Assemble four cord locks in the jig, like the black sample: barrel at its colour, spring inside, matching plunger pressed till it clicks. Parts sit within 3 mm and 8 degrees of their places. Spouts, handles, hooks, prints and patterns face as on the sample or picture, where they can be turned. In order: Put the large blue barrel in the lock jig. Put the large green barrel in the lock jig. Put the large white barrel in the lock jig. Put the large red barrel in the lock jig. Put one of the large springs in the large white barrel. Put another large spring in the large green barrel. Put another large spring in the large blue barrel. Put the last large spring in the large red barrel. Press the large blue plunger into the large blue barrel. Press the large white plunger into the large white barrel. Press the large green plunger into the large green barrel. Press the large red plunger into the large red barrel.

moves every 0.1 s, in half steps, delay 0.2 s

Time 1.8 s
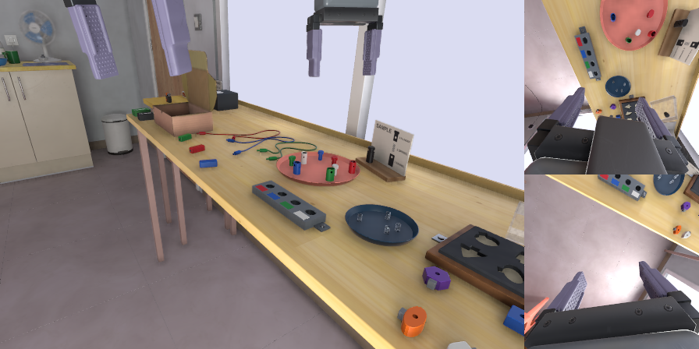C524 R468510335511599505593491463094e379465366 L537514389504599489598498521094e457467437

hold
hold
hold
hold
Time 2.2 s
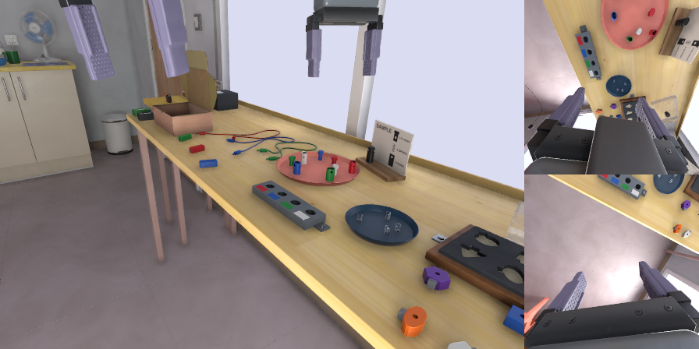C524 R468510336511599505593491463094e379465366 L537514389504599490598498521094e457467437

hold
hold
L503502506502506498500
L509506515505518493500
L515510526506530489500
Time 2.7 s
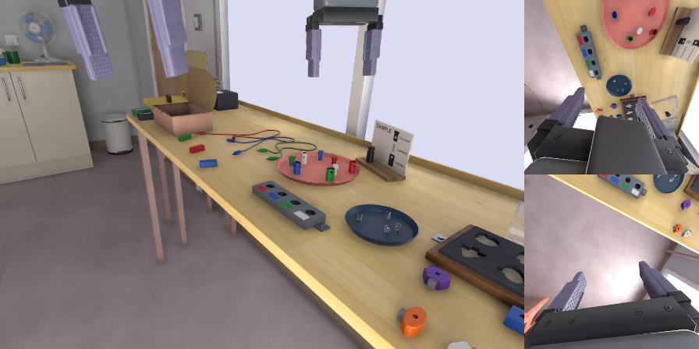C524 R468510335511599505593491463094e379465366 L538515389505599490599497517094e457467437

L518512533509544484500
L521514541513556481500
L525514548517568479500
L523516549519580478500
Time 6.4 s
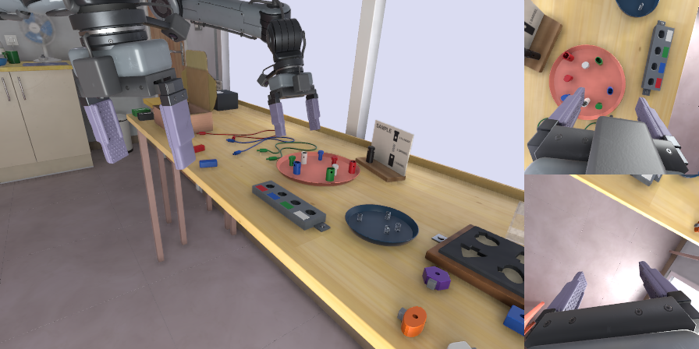C524 R468537335511599505593491463094e379490366 L525553424518594472417500445094e443480476

Re500516498 L500506500
hold
hold
hold
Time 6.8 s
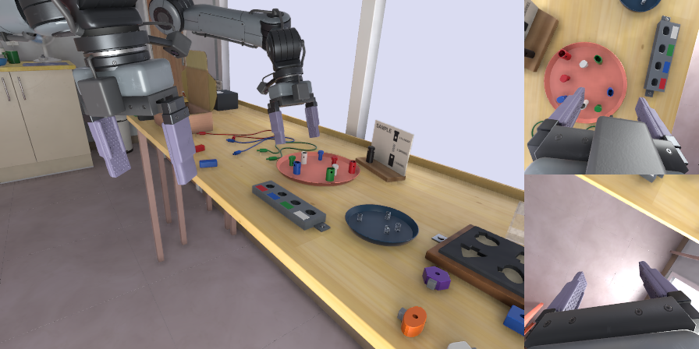C524 R468539335511599505593491463094e379495366 L525555424518594472417500445094e443484476

hold
L500512500500500500460
L498526502500498502460
L497536505502496502460
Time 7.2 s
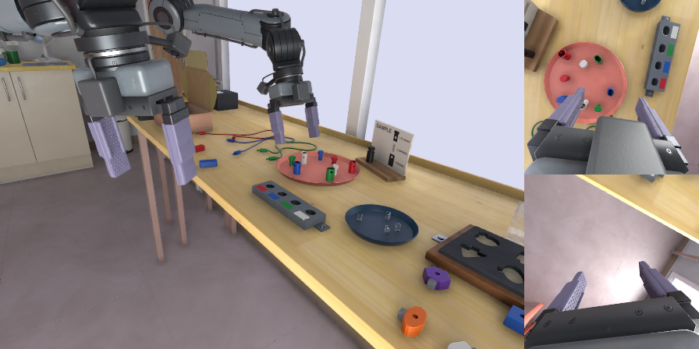C524 R468540335511599505593491463094e379495366 L525556424518594472417500445094e443484476

L497540505502496500500
L497532505
L496520503500498500460
L500510502500498500460
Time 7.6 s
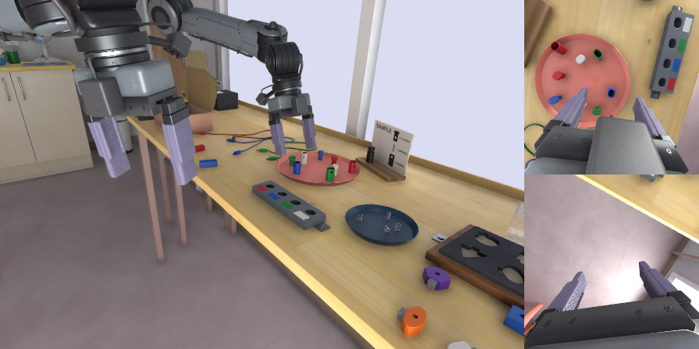C524 R468540335511599505593491463094e379495366 L524564425518595474418500443063e442484475

L500502500500500500471
hold
hold
hold
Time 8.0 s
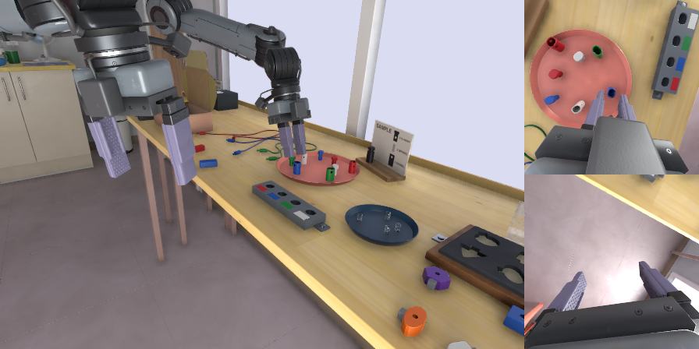C524 R468540335511599505593491463094e379495366 L524565425518595474418500443027e442484475

hold
L503510495500502500500
L507522493
L506526491
L505524491500502500483
L503518495
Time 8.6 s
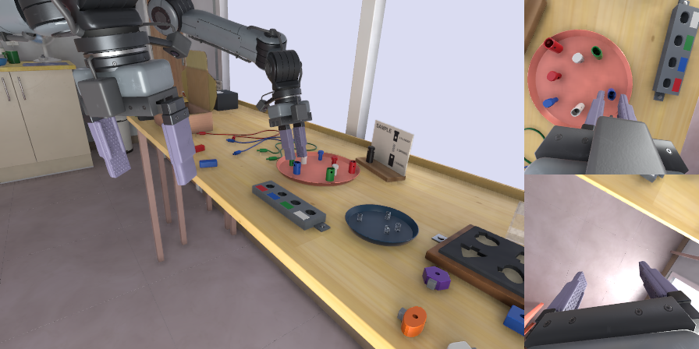C524 R468540335511599505593491463094e379495366 L525568424518595474418500443027e444485474

L502508500
L500502500
hold
hold
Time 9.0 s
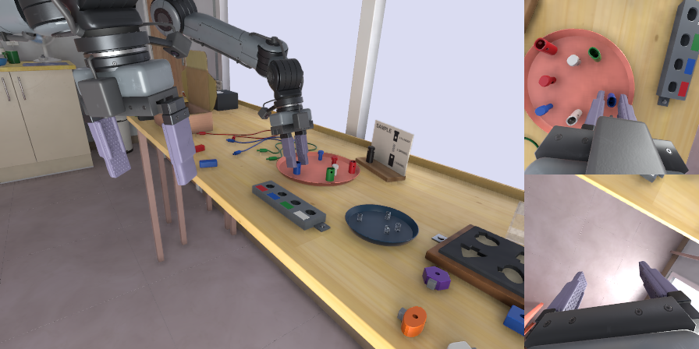C524 R468540335511599505593491463094e379495366 L525571423518595474417500444022e445486473

hold
L500500500500500500495
L500500500500500500504
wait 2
L500488498
L497478492
L488476468
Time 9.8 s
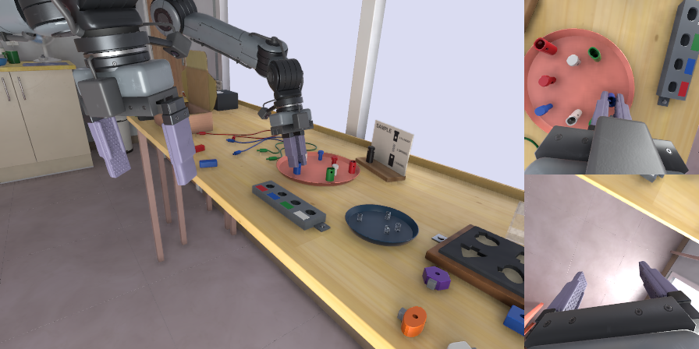C524 R468540335511599505593491463094e379495366 L525570422518595473417500444015e444486474

L479478439
L473486419
L472492413
L473494415
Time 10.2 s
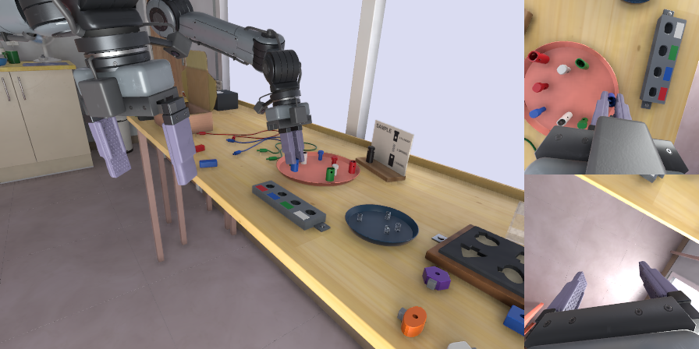C524 R468540335511599505593491463094e379495366 L521566411518595474417500444015e442487470

L474496423500502500500
L478498435
L483500450
L488504470
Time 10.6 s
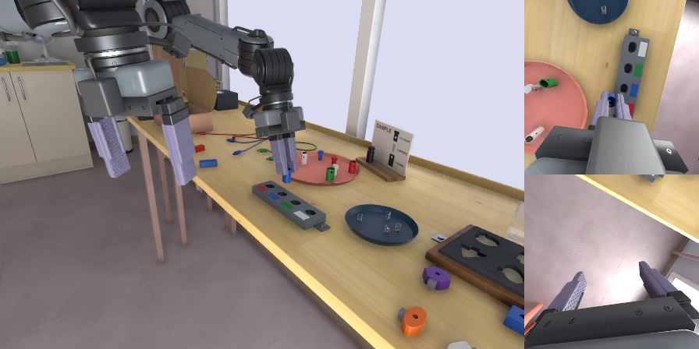C524 R468540335511599505593491463094e379495366 L516565394517595474417500444015e443489466

L495508485
L499506494
L502504498
hold
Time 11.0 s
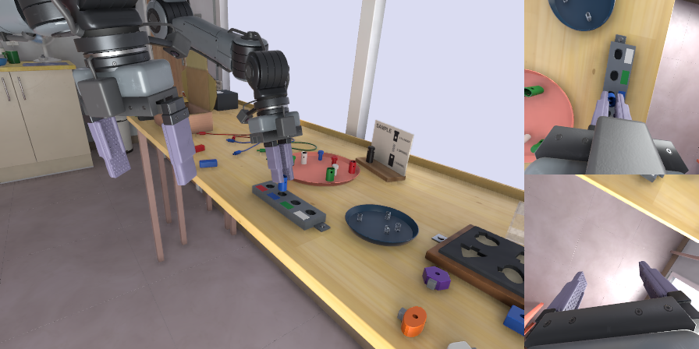C524 R468540335511599505593491463094e379495366 L514566389517595473417500445015e444489465

L500502502
hold
hold
hold
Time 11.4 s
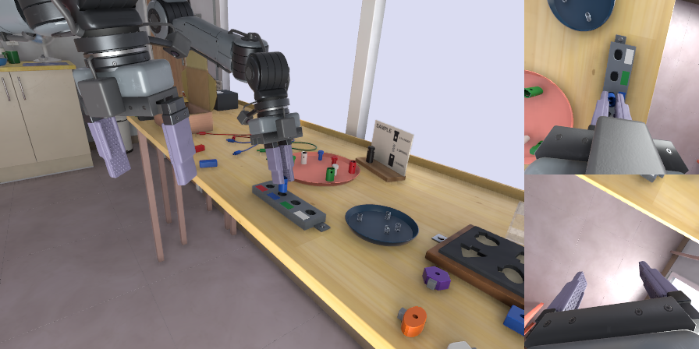C524 R468540335511599505593491463094e379495366 L514566389517595473417500445015e444489465

L500504500
L498508500
L500510500
L500512500
L500512498
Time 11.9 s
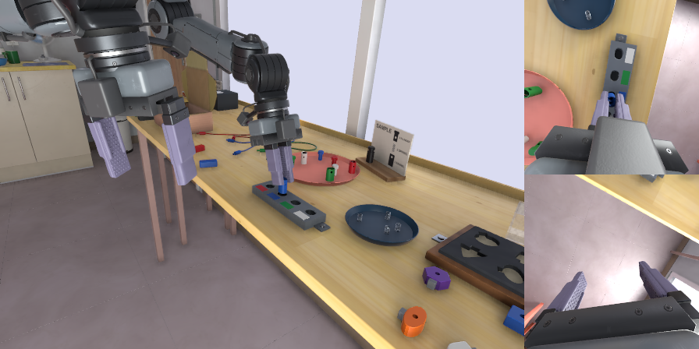C524 R468540335511599505593491463094e379495366 L514568389517595473417500444015e445489465

L498514500
L500512500
L500508502
L500504500
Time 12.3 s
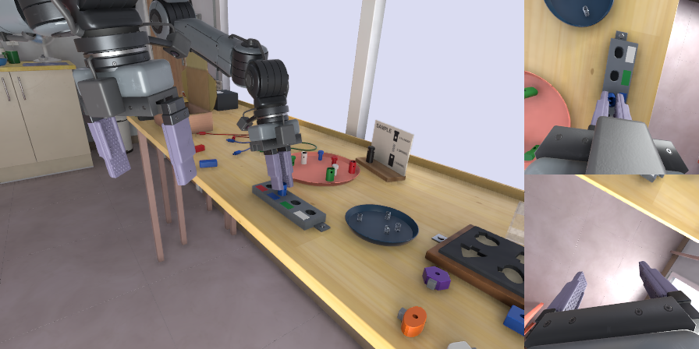C524 R468540335511599505593491463094e379495366 L514570389517595473417500445015e446490465

hold
hold
L500504502500500502512
hold
L500502500
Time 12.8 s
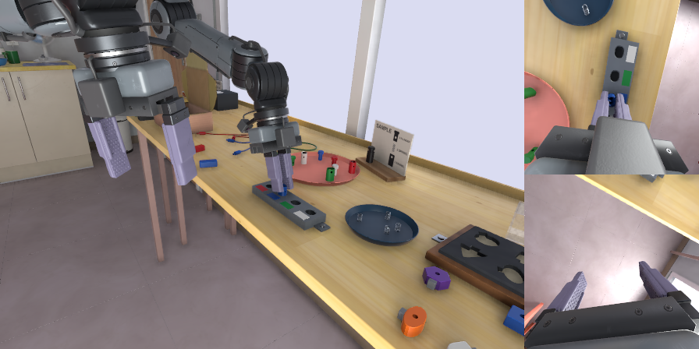C524 R468540335511599505593491463094e379495366 L514571389517595473417499445015e446490465

hold
hold
hold
hold
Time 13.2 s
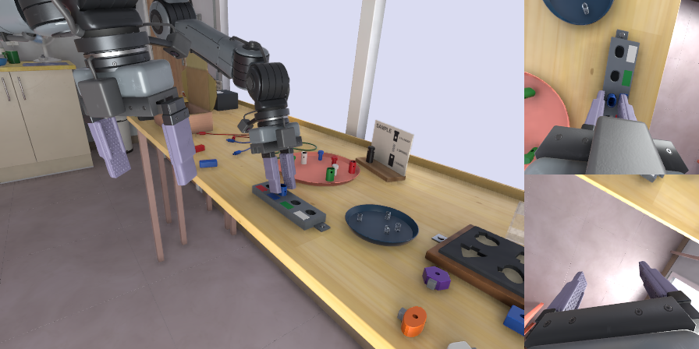C524 R468540335511599505593491463094e379495366 L514571389517595473417499445027e446490465

hold
L500484502
L503468506500496500500
L517464517500478498500
L534466529500458498500
L543478537500446500500
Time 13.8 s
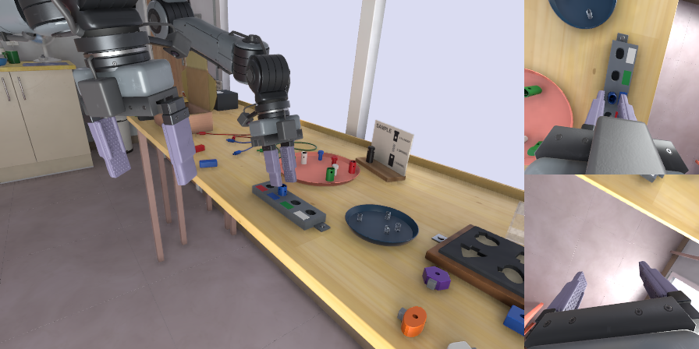C524 R468540335511599505593491463094e379495366 L516566391519595475421500439027e443489465

L548490540500440500500
L548498542502440498500
L546502543502440498500
L546504543500440498500
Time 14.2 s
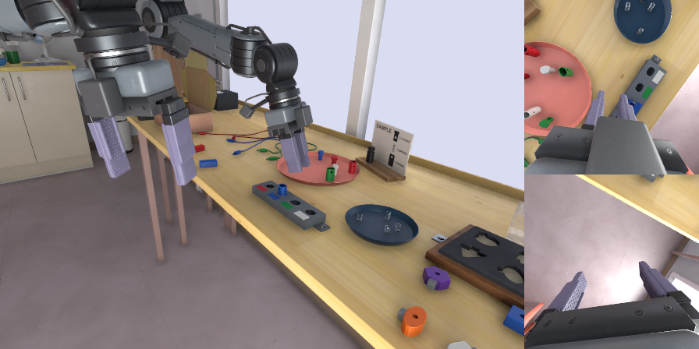C524 R468540335511599505593491463094e379495366 L526563400528595485455500411027e442489463

L544504543500440498500
L544502543502442498500
L542504539502448498500
L531506527500468498500
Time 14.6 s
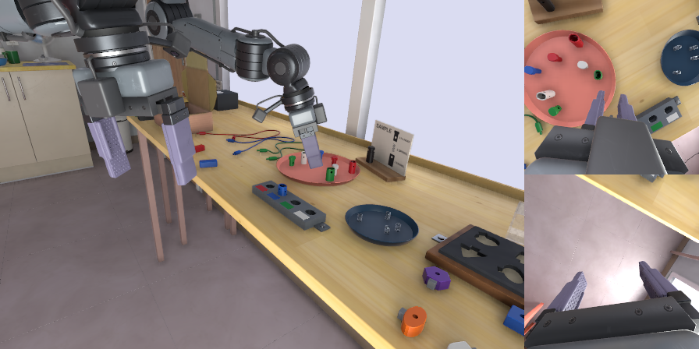C524 R468540335511599505593491463094e379495366 L536563409533594500500500400027e447491461

L517510517500488500500
L507506507500496500500
L502502502
hold
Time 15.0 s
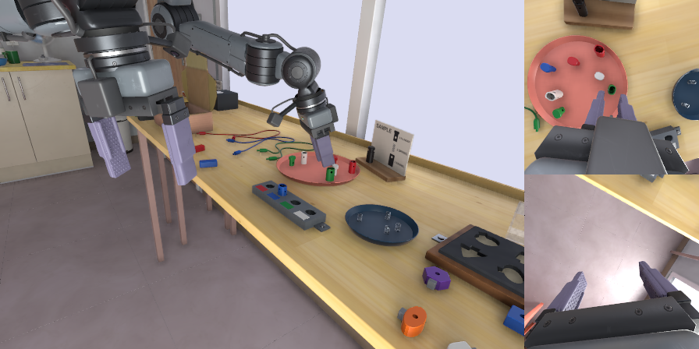C524 R468540335511599505593491463094e379495366 L540565414533594505516499401027e449493458

hold
L504510501502508500500
L510522500500512500500
L511526502500508500500
L508526501500504500483
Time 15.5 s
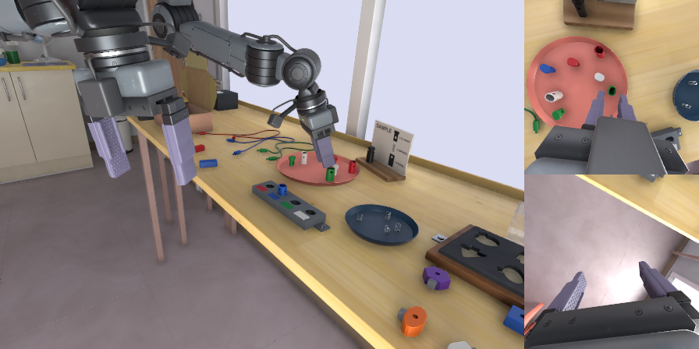C524 R468540335511599505593491463094e379495366 L541567414534594504512500401027e449493457

L506518501
L504510499
hold
hold
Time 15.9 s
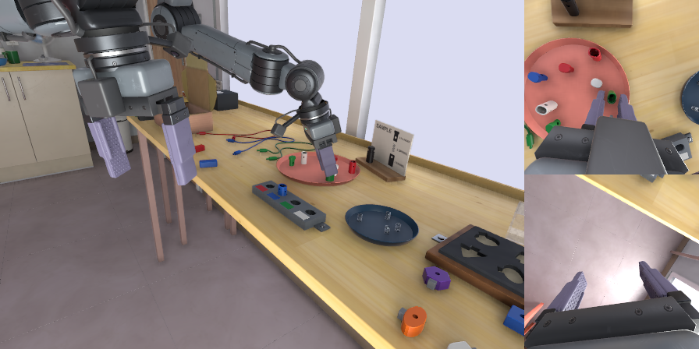C524 R468540335511599505593491463094e379495366 L543571414534594503509500400015e450494455

hold
L498500500500500500495
L498500500500500500504
L500500500
hold
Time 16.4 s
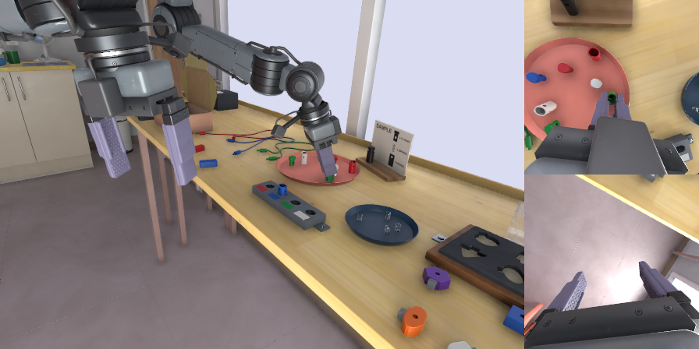C524 R468540335511599505593491463094e379495366 L543571414534594503509500400015e450494455

L500498500
L497486496500502500500
L494476491500508500500
L481476473500526500500
L467482453500544500500
L462490444500554500500
